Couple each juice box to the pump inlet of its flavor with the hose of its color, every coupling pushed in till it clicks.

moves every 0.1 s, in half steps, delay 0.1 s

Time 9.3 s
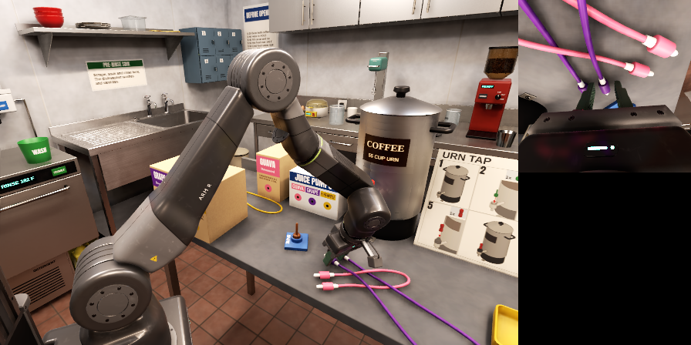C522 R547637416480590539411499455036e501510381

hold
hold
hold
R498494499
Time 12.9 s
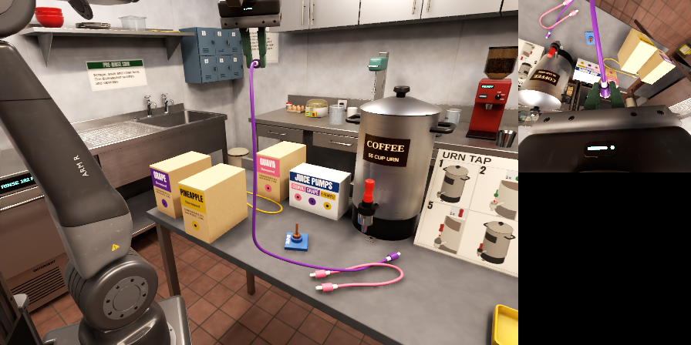C522 R499506415506592539401500516017e425481340

hold
hold
R501500498
hold
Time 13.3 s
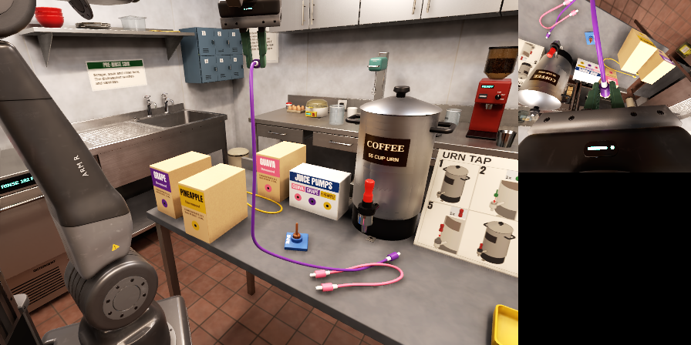C522 R499506415506592538401500516017e425481340

hold
R500500500
hold
hold
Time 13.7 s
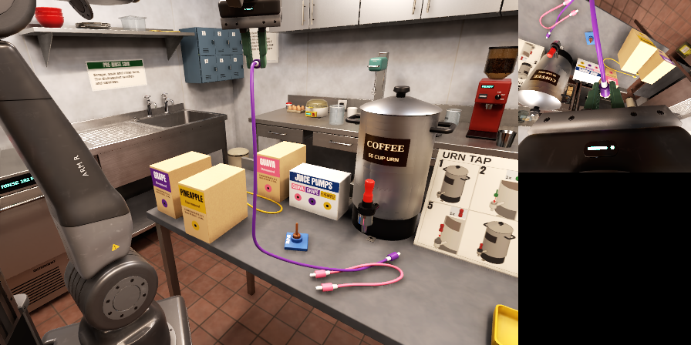C522 R499506415506592538401500516017e425481340

hold
hold
hold
hold
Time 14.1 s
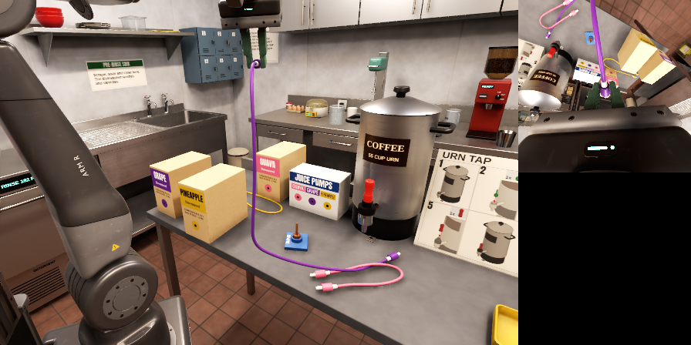C522 R499506415506592538401500516017e425481340

R489520509499506502500
R476544520497510501500
R472574527497516501500
R475598529499524502500
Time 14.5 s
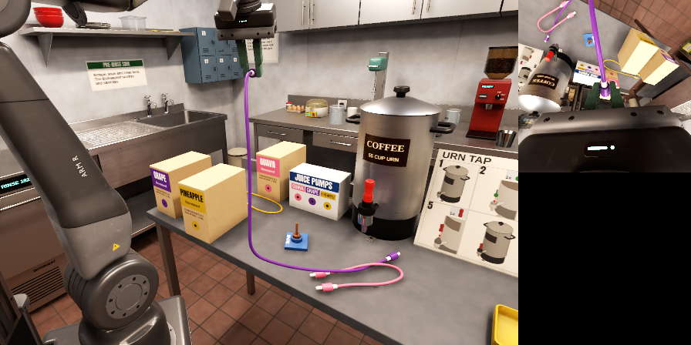C522 R496513418508593537402500521017e424481338

R489610541499528502500
R506610555500526500500
R522604566501522498500
R531598570501520498500
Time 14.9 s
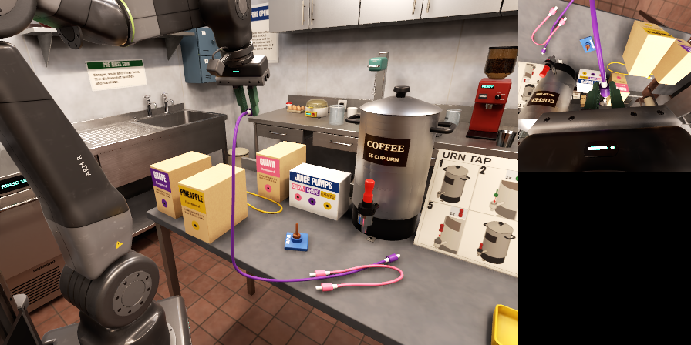C522 R495536428514593534408500539017e426481336

R539596571502518497500
R543598568502514497500
R544600562502510497500
R545602558502508497500
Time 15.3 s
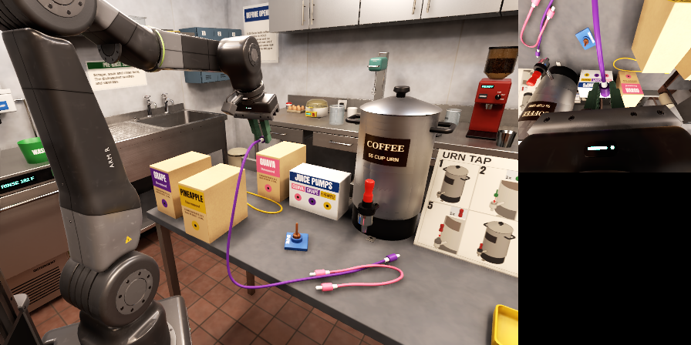C522 R504560445521592533414501551017e437480356

R547604555502506497500
R550604551502504497500
R552602551504504498500
R554602549504504498500
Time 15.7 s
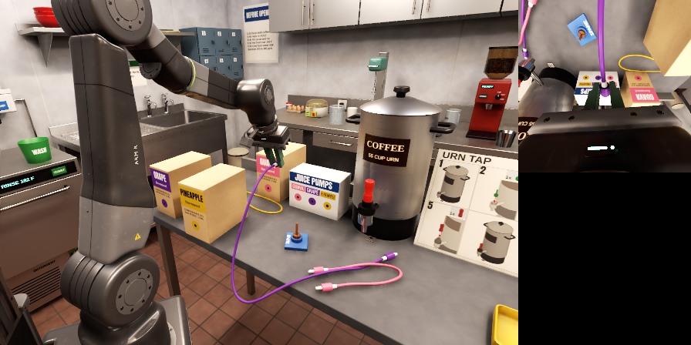C522 R514583456523591534416502554017e448484375

R556600549504504498500
R559600548504504498500
R559602545503506499500
R555602543502508501500
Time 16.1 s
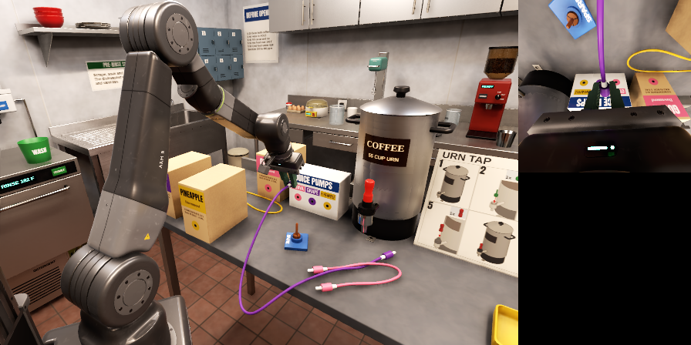C522 R525602466525590535417501556017e458491390

R551598538502508501500
R543588532502506501500
R533564523503504499500
R521540515501504498500
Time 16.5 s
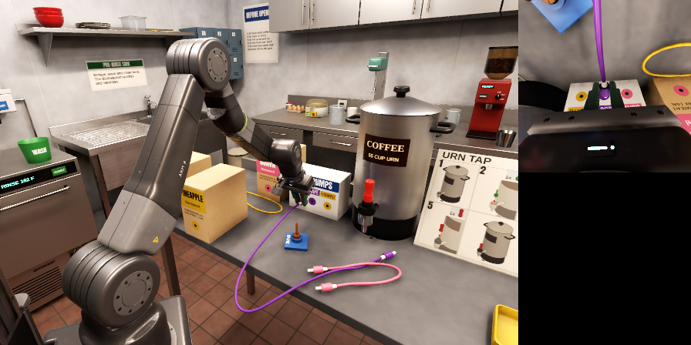C522 R535624475526590534420500561017e472507409

R512520508500502500500
hold
R501500498
hold
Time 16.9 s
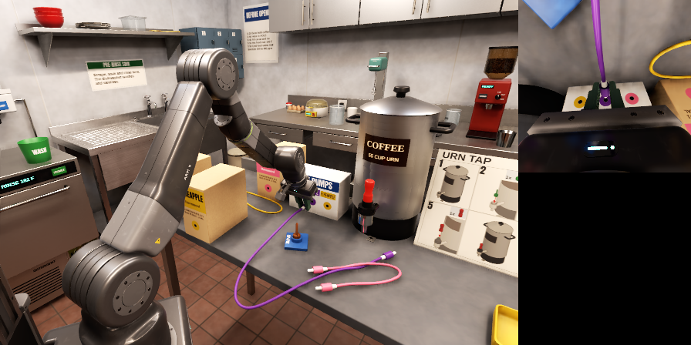C522 R537627476526590534421500561017e473509411

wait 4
R498496496
hold
hold
hold
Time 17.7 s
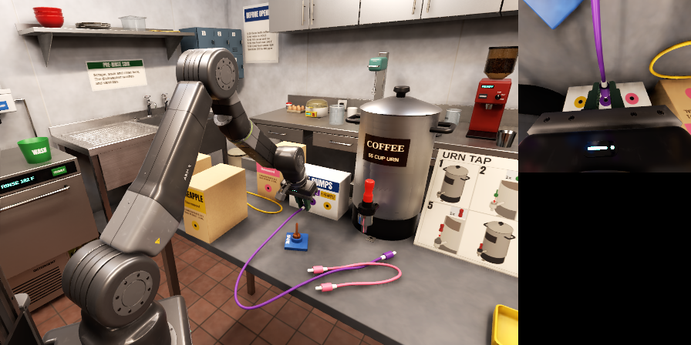C522 R537627476526590534421500561017e473509411

R505498506
R516498516
R522498525
R524496529502500497500
R524492531505500496500
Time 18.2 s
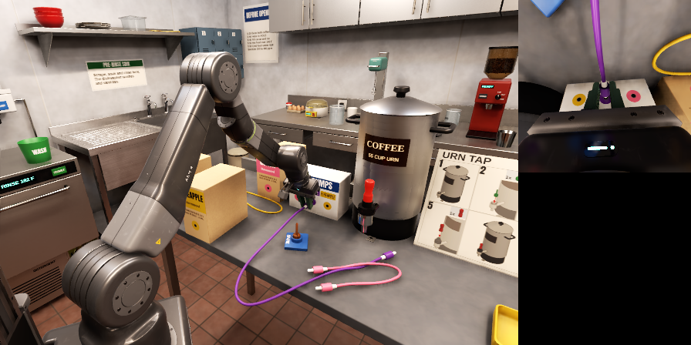C522 R540627480526591534421500561017e475512414

R526488533509500494500
R522486528
R517486521
R509490511505498496500
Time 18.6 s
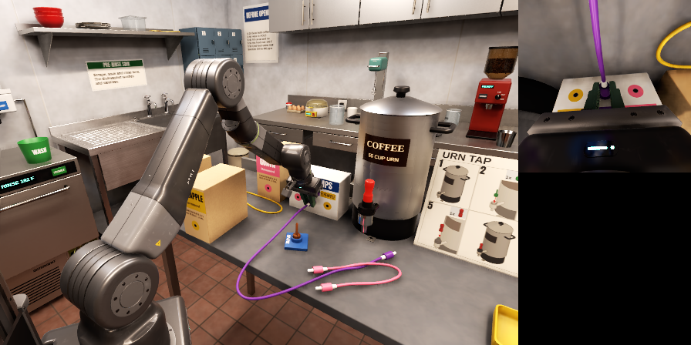C522 R542627482526590534421500561017e476514415

R500494500501498498500
R498494496500498500500
R498496496
R498496496500500500500
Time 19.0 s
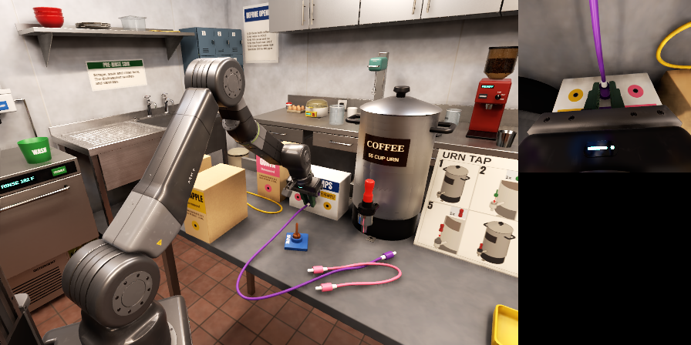C522 R542627482526591534421500561017e476513415

hold
hold
R497496498500500500513
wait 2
R498496496
hold
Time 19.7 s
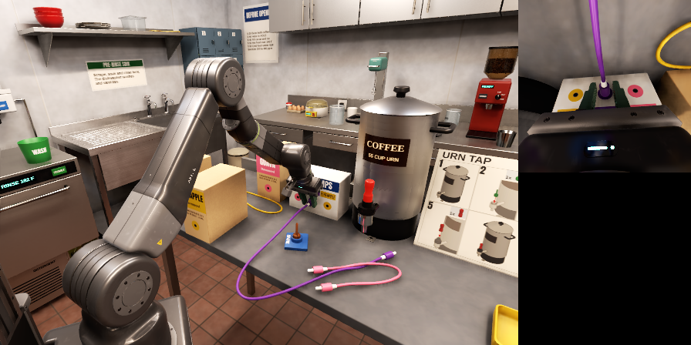C522 R542627482526591533421500561030e476513415

hold
R497494498
R487476491501494498500
R474456485501488498500
R460450484501472498500
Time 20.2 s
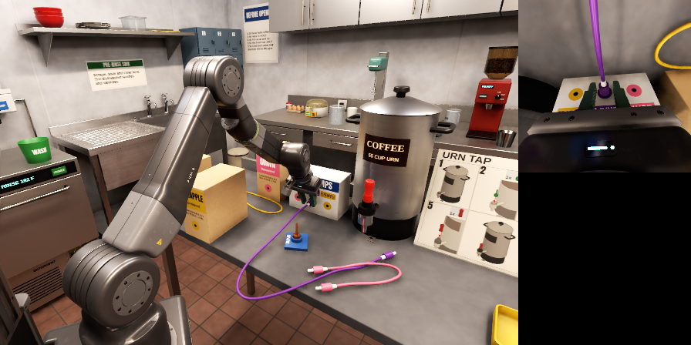C522 R541626482525591534420500560030e475512413

R449458486499456497500
R446470490499448497500
R446480490501444498503
R455482481501442498500
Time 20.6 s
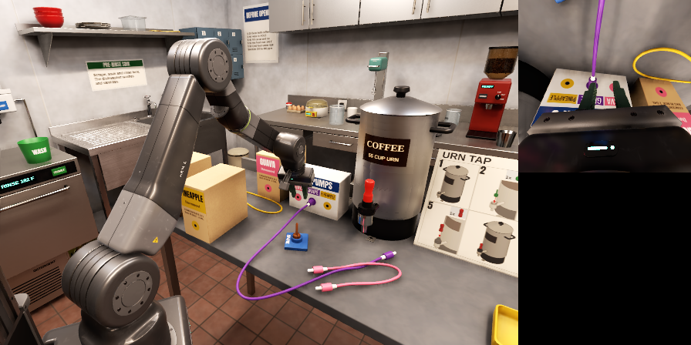C522 R531617479517590540406502535030e470504406

R466478464500442500500
R484472435499442504500
R501468408498442506500
R517474388497442505500
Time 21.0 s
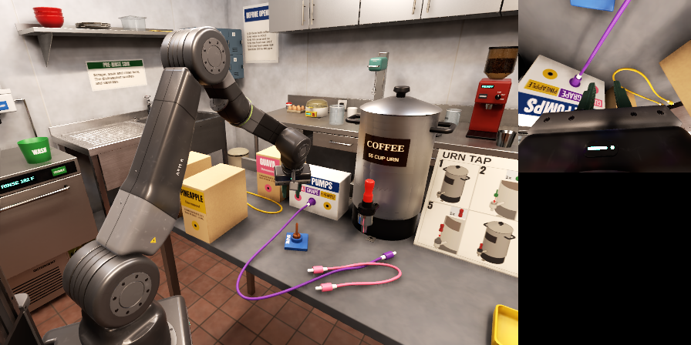C522 R524613472498590544400501493033e471500399

R524484381495442504500
R524502378496440502500
R520518376497440501503
R515530377497442498500
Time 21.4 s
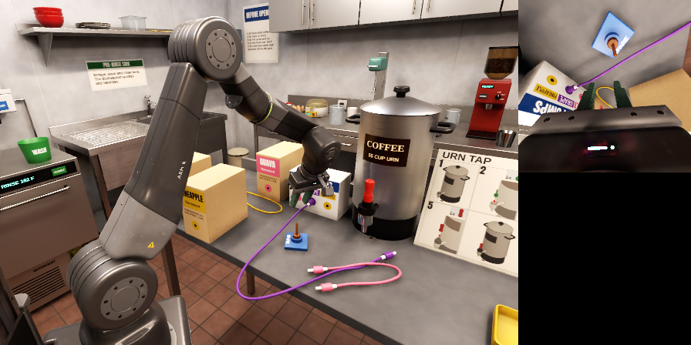C522 R528610444476590535415498447033e480498387

R513534380498442496500
R515530384499442497500
R523522387501442498500
R527516390500442500500
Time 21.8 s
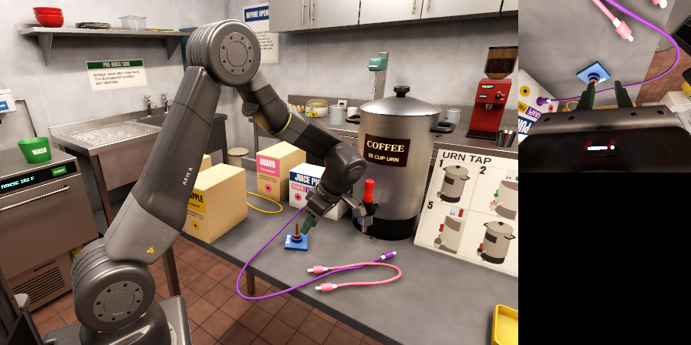C522 R531616423466591524441500419036e486500384

R532512393500442500500
R534512402500446500500
R530514414498452499500
R522518440498464499500
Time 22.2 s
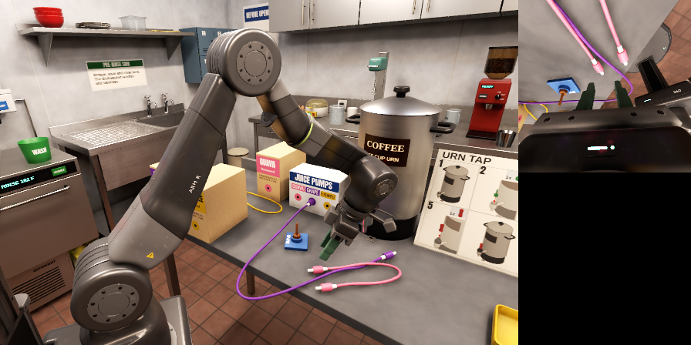C522 R539619398458591508483501401036e496505378

R513522463497478501500
R505516482
R500506493500496500500
hold
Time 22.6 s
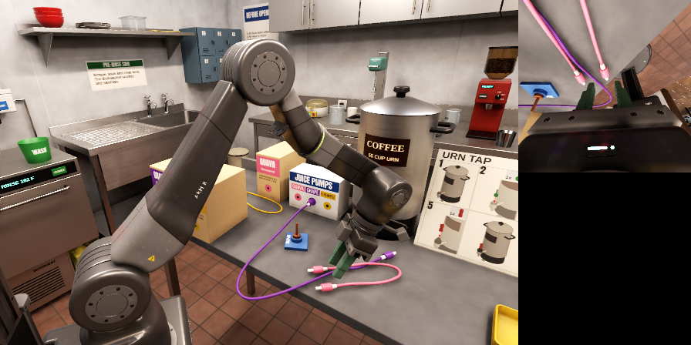C522 R542623391458591501497500400036e499507378

R498500499
hold
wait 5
R499500502
hold
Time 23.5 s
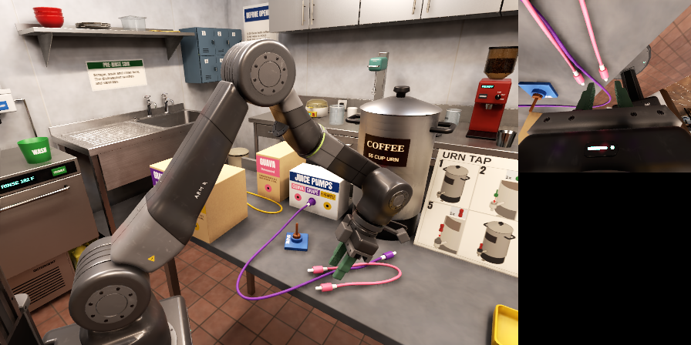C522 R542623391458591501498500400036e499507378

hold
R498498499
R497502498
R491528499
R484554499499498502500
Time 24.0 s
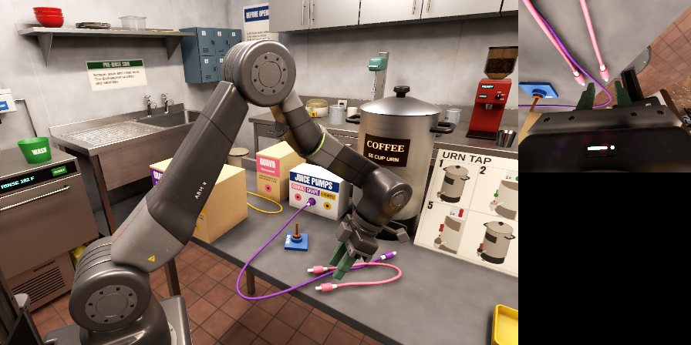C522 R542624391458591501498500400036e499507378

R483564500
R486556500500500500464
R490532500
hold
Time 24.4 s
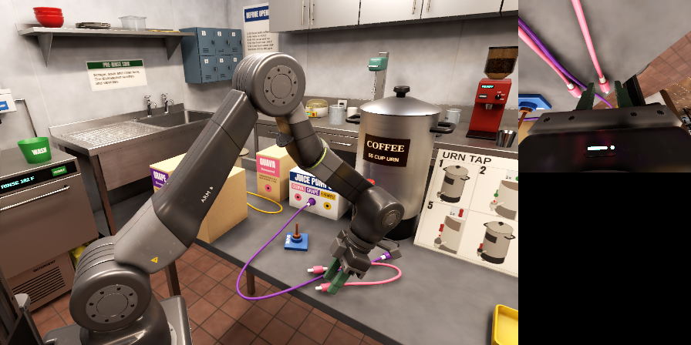C522 R538637391457590500498500400034e505513382

hold
R498494499
R497472505500504500500
R495446514498510499500
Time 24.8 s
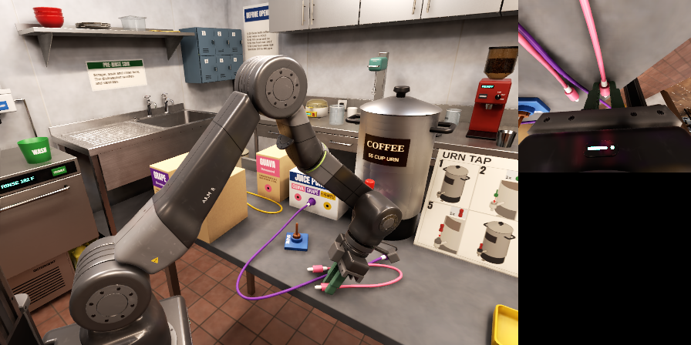C522 R538636391457590501498500400017e503512381

R492418526496520499500
R487402540493528500500
R485394550492536502500
R484392555492540502500
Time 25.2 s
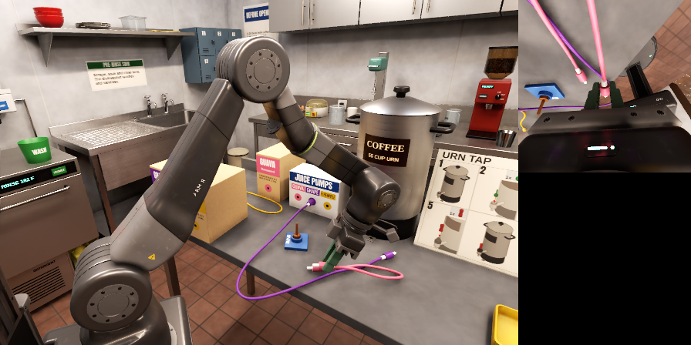C522 R536618398458591504481496402017e492502379

R484392555491542503500
R483392556491544503500
R483394556489546505500
R482392554491548506500
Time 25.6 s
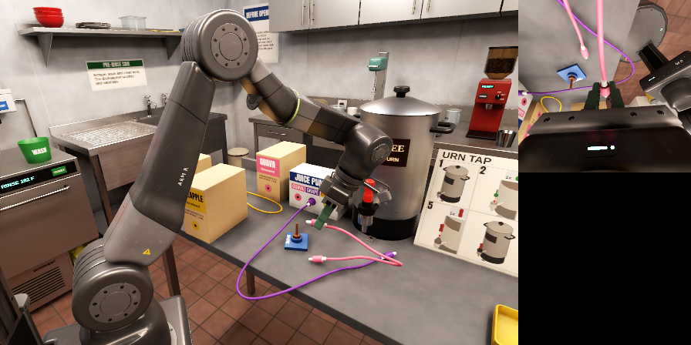C522 R533595410459590511451488413017e480495377

R482392554492550509500
R484392555490550510500
R485394557490550510500
R484396562492552512500
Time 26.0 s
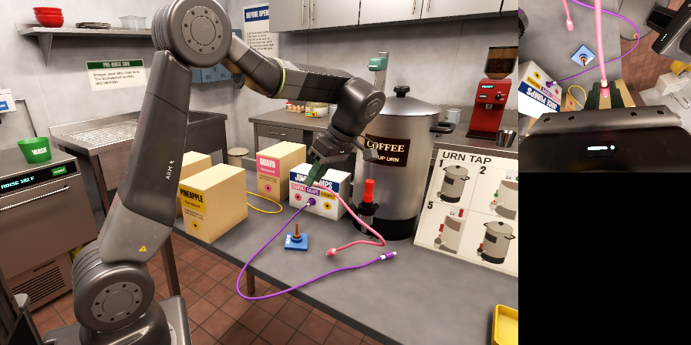C522 R530575421459589518427480434017e474491375

R484400569495550514500
R486406576497548515500
R488416587497546515500
R488424594498544513500
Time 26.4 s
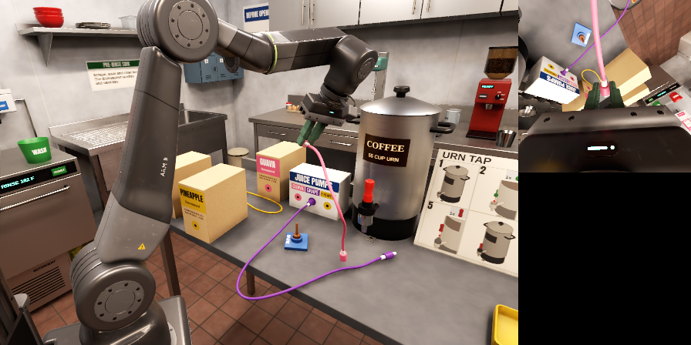C522 R527554436460587529411470466017e469490376

R487434600501540513500
R486442605503538514500
R483456610504540515500
R476472612504542515500
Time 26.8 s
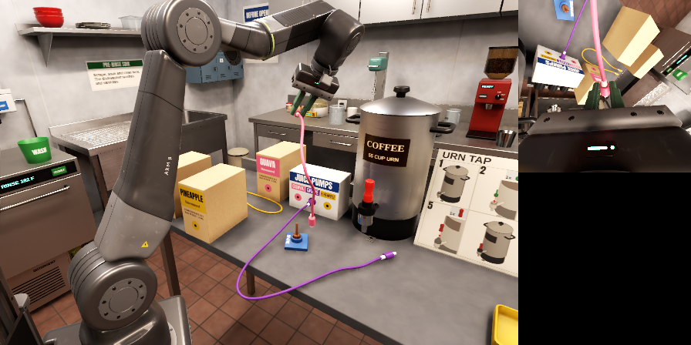C522 R525539458462583541408461494017e470492382

R465502600503542517500
R457534582505540518500
R451568556506536516500
R447594534505532513500
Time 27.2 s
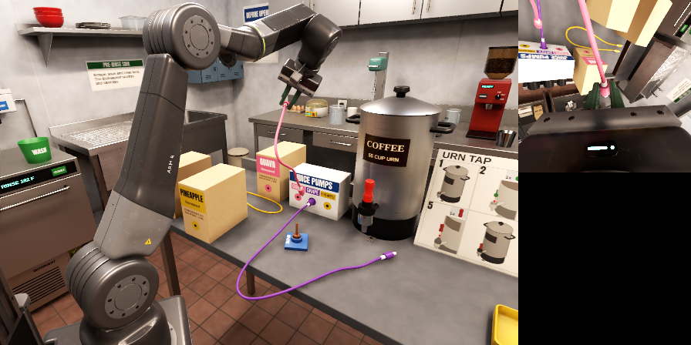C522 R518539480466577553416449519017e467493387

R449608518504526512500
R454614510505522511500
R458614508505518511500
R462614510503516509500
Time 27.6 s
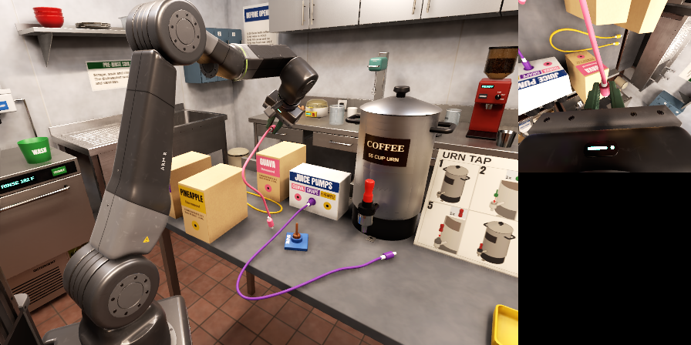C522 R508561486470572563427441533017e462491386

R466614518503514509500
R471612524505514511500
R475612529505512511500
R478612536506510509500
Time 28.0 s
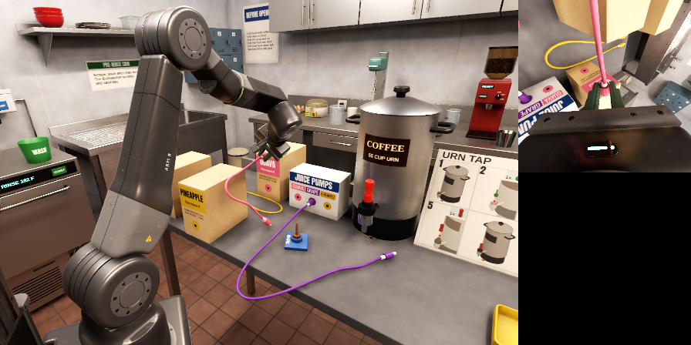C522 R500589491472567569437433540017e466496396

R482610541506510509500
R485606543506510509500
R490598542505508506500
R494584540504506505500
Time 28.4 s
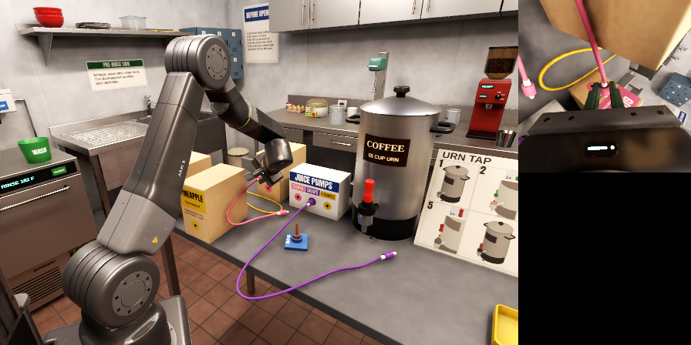C522 R496613501473562573445428541017e473508410

R500562532502504504500
R502540521503502502500
R502518508
R502506501
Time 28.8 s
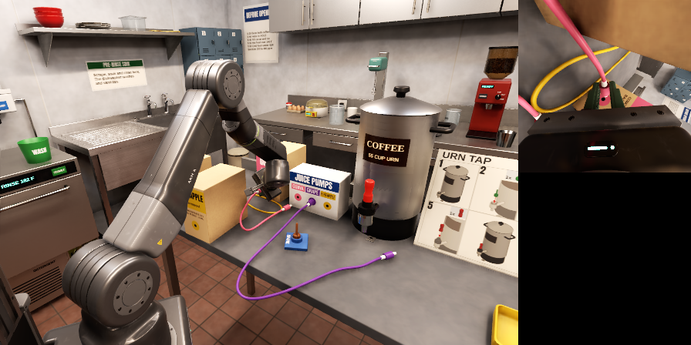C522 R496626507473560575447426541017e477516417

hold
hold
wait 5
R508498506
R517500514
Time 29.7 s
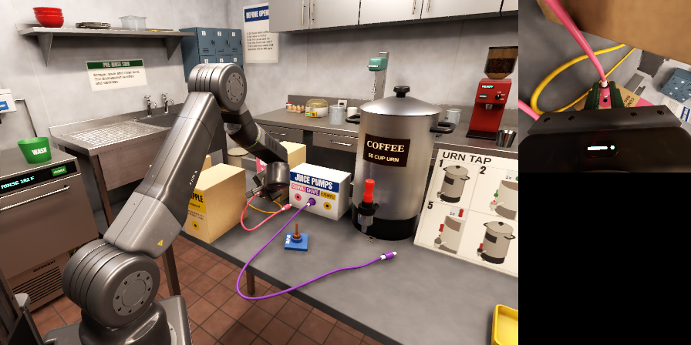C522 R497626508473560575447426541017e477516417

R525500524
R530496530501502498500
R532494532502504497500
R530492530505506496500
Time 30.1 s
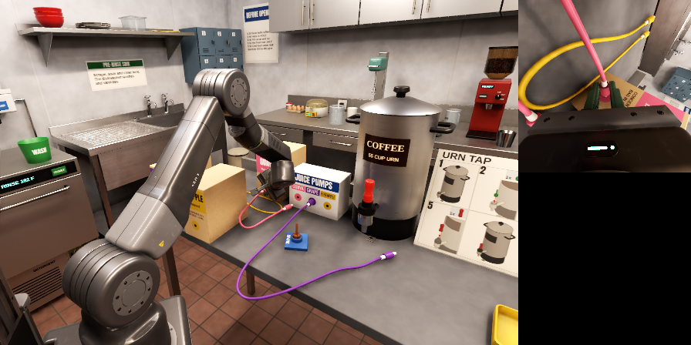C522 R501627512473560575447426541017e479520420

R529492528506508495500
R526490523
R522492520
R517492517505506496500
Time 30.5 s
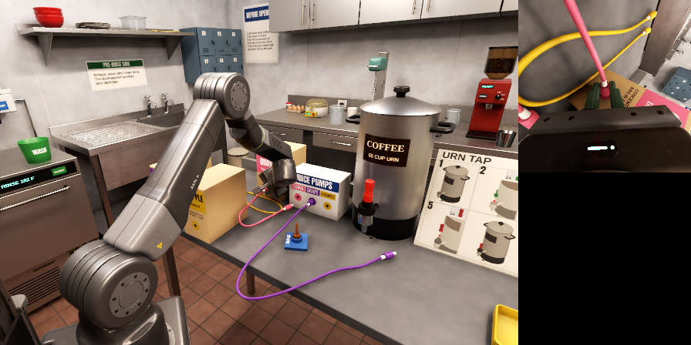C522 R502627514473561575447426541017e479521421

R516494516504504498500
hold
hold
R508496506503502499500
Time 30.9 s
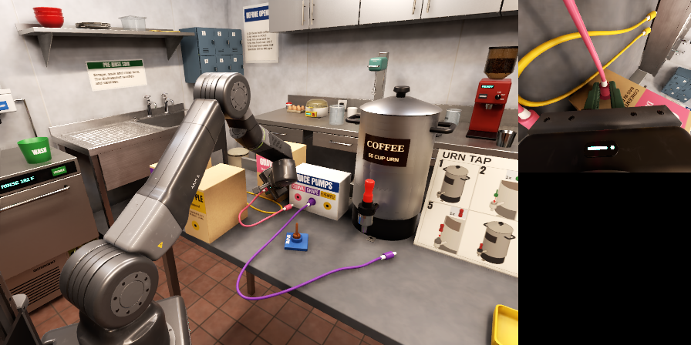C522 R502627514473561575447426541017e479521421

R499496497500500500513
R499496494
R499496494
hold
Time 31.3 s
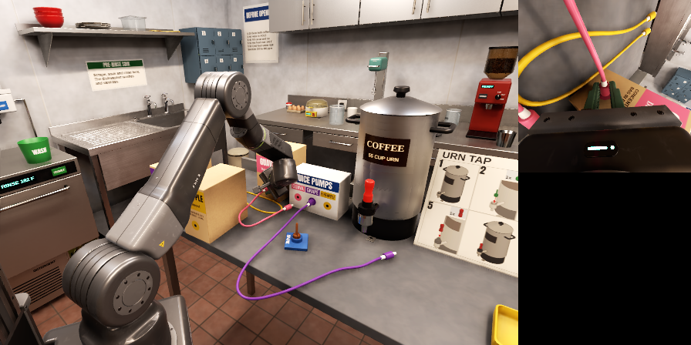C522 R502627514472561574447426541017e479521421

hold
hold
R499496494
R505482479499500497500
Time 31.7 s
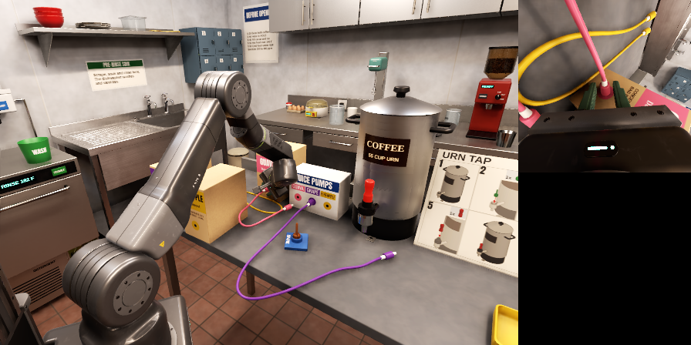C522 R503627514473561575447426541030e479520420

R513468460497500493500
R520462450490500483500
R527468451481500472500
R535478456474500460500
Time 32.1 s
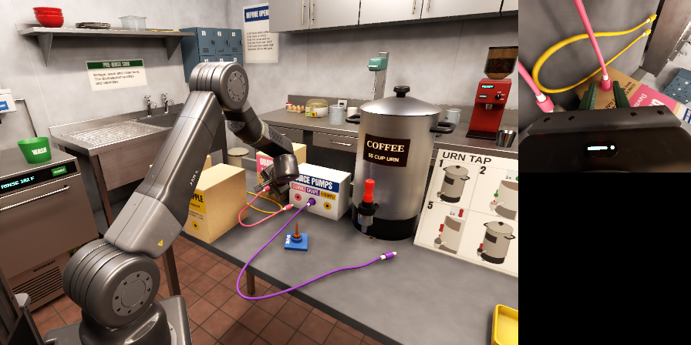C522 R506621506478567571441433545030e475512413

R546490459469498454500
R555508455465496452500
R556522454464496453500
R541514465467496460500
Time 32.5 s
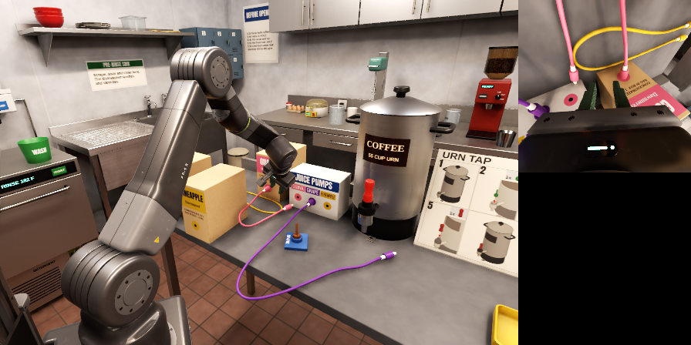C522 R516621496502585553423467555030e469508413

R522500479473498469500
R509504487480500479500
R503516492488502489500
R501516496
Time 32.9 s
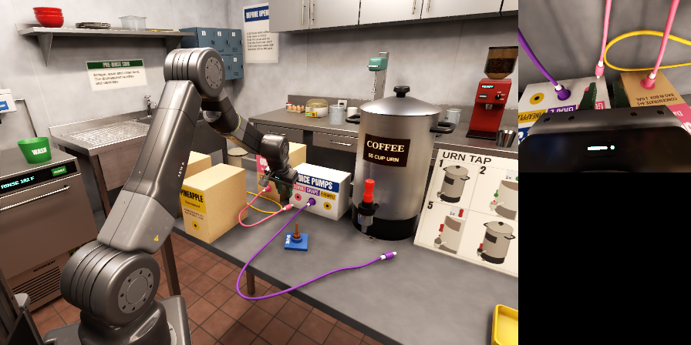C522 R521623492518591538419493558030e466509416

hold
R498500496
R498498496498500499500
R498498499
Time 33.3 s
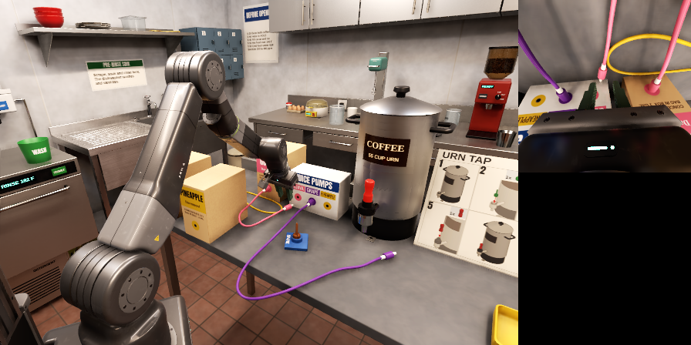C522 R521624492519591536419494558030e466510416

hold
hold
hold
R509518508503500499500
R518536520504500498500
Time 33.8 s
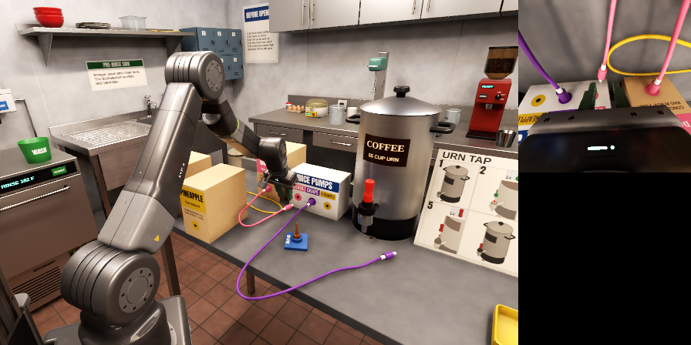C522 R521624492520591535419495558030e466510417

R516546519
R509540511501502498500
R503532502
R496522495497500501500
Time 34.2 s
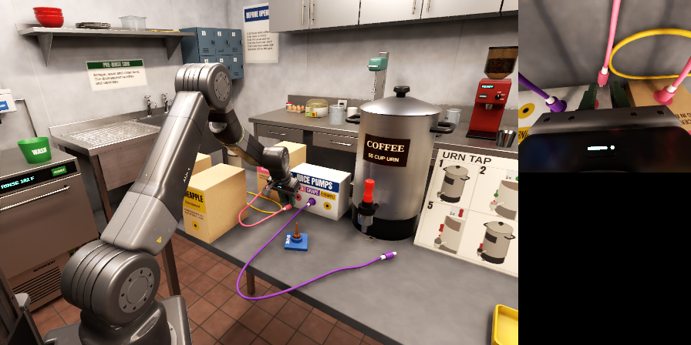C522 R524634496521591537419495559030e469518423

R492512487496498502500
R487504484493496503500
R488504482493496503500
R490504486493496503470
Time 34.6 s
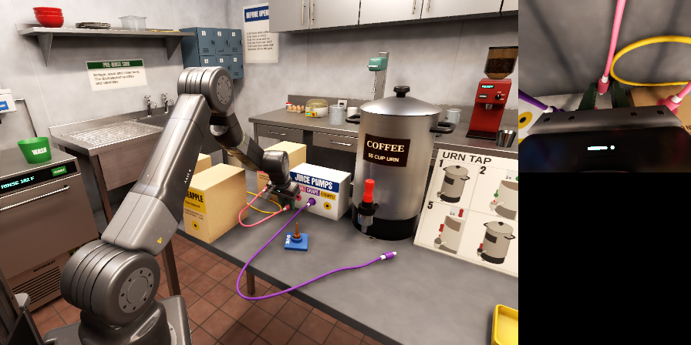C522 R523637494519592534419495558030e469518423

R495504489
hold
hold
hold
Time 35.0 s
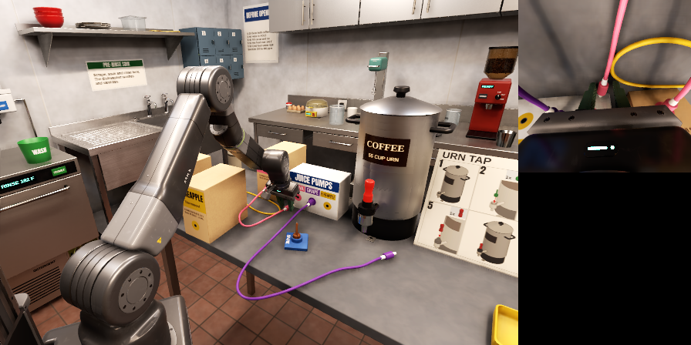C522 R522637493518593533418496557030e469517423

hold
R499500494
R497484486501502496500
R498466472504502491500
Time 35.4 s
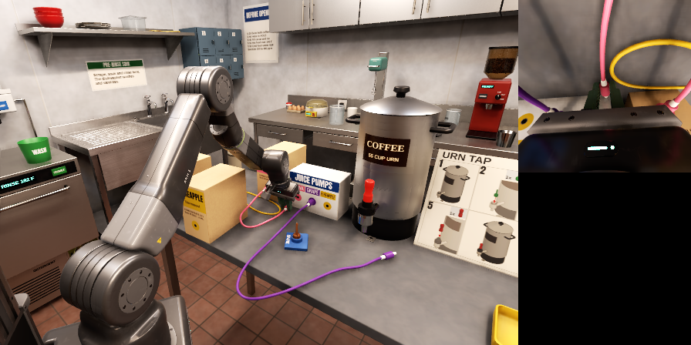C522 R522637493518593532418496557017e469518423

R500450461504506491500
R505452457499510494500
R509470470494508501500
R510486482491504506500
